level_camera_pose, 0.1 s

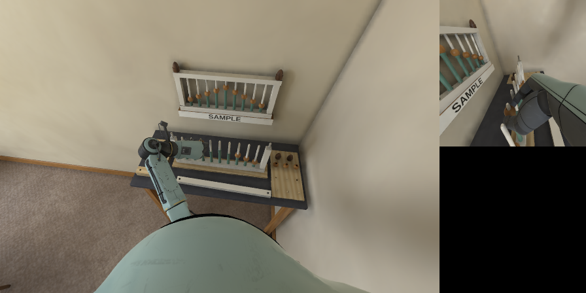R -93 688 546, 20 68 70, 96 0 -28, 12, tips 20 34 149, 20 77 151, 8 53 81, -13 50 72. Base. Head -9 53. Camera 1687, 0 79 61, 100 0 0
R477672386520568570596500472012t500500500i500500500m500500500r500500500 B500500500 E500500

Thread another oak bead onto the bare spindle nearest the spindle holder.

R477682386520568571596500473000t500506499i500495499
